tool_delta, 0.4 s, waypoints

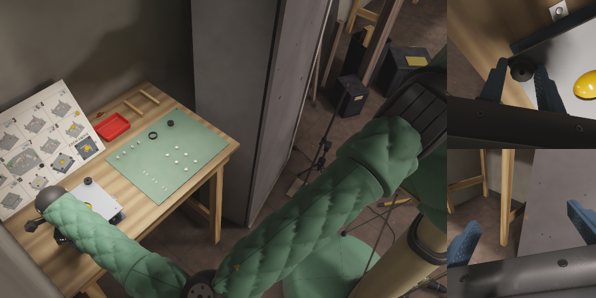R 548 1290 892, -97 14 17, 11 -34 93, 110. L -417 1045 487, 0 100 0, -15 0 99, 35. Base. Camera 1983, 2 78 63, 100 -3 0

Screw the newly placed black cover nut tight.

R500500500 L500500500500500477505 B500500500
